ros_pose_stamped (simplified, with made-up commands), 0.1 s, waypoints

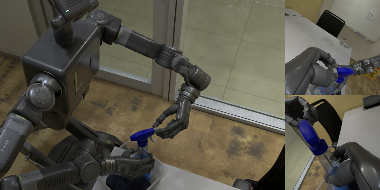R 404 -179 902, 9 84 -53, 100 -10 1, 41, tips 15 21 125, 21 74 125, 4 80 125, -12 81 122, -27 74 109. L 445 -143 1029, -69 -58 -44, -65 76 1, 11, tips 15 -37 124, 24 -62 125, 6 -64 125, -10 -40 65, -21 -39 58. Camera 646 -774 1939, -25 62 -75, 93 37 0
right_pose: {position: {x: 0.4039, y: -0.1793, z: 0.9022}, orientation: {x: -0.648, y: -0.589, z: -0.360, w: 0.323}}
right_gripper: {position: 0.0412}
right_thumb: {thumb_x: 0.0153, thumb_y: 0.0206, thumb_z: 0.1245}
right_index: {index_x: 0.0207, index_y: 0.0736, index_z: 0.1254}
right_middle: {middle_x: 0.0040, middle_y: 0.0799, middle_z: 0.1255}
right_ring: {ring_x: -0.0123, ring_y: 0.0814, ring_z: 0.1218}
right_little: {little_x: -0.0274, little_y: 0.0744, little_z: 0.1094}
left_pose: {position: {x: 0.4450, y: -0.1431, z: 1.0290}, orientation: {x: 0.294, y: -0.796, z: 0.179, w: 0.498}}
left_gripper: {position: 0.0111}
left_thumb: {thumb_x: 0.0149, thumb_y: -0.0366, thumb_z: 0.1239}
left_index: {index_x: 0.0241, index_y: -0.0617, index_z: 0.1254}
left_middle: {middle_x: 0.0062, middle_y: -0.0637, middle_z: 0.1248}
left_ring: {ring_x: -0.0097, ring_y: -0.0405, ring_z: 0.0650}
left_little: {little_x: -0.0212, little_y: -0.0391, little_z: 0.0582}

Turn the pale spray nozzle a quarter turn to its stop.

right_pose: {position: {x: 0.4039, y: -0.1796, z: 0.9022}, orientation: {x: -0.648, y: -0.588, z: -0.360, w: 0.323}}
right_gripper: {position: 0.0269}
right_thumb: {thumb_x: 0.0163, thumb_y: 0.0330, thumb_z: 0.1223}
right_index: {index_x: 0.0203, index_y: 0.0669, index_z: 0.1244}
right_middle: {middle_x: 0.0041, middle_y: 0.0763, middle_z: 0.1251}
right_ring: {ring_x: -0.0123, ring_y: 0.0810, ring_z: 0.1217}
right_little: {little_x: -0.0274, little_y: 0.0746, little_z: 0.1094}
left_pose: {position: {x: 0.4449, y: -0.1426, z: 1.0292}, orientation: {x: 0.294, y: -0.796, z: 0.178, w: 0.498}}
left_gripper: {position: 0.0000}
left_thumb: {thumb_x: 0.0169, thumb_y: -0.0542, thumb_z: 0.1168}
left_index: {index_x: 0.0219, index_y: -0.0507, index_z: 0.1218}
left_middle: {middle_x: 0.0061, middle_y: -0.0550, middle_z: 0.1212}
left_ring: {ring_x: -0.0097, ring_y: -0.0404, ring_z: 0.0637}
left_little: {little_x: -0.0206, little_y: -0.0395, little_z: 0.0573}
